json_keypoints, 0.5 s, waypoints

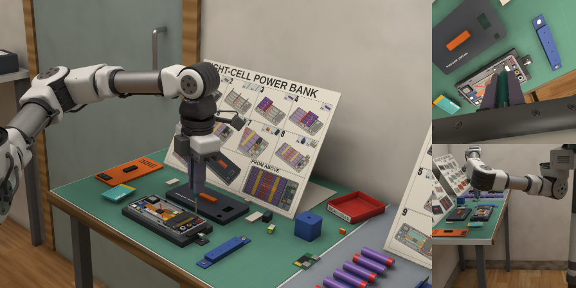R 659 -35 953, 0 0 -100, -6 -100 0, 14. Base. Camera 132 -912 1466, 51 77 -38, 84 -53 3
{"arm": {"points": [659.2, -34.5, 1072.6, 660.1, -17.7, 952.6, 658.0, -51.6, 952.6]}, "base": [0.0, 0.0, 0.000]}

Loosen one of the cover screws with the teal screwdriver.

{"arm": {"points": [658.7, -34.4, 1071.1, 652.8, -26.6, 951.1, 664.9, -42.5, 951.1]}}
